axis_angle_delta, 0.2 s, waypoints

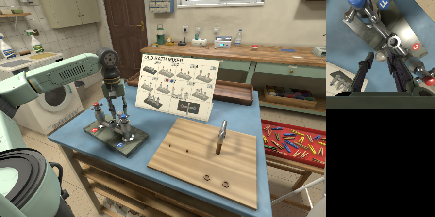R 672 171 101, 0 0 -100, -56 83 0, 36. Base. Camera 216 -256 508, 76 35 -56, 40 -92 -4

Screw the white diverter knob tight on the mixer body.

position: 0.0 0.0 0.0; rotation: 0.00 0.00 1.00 26.6
base: 0.0 0.0 0.0
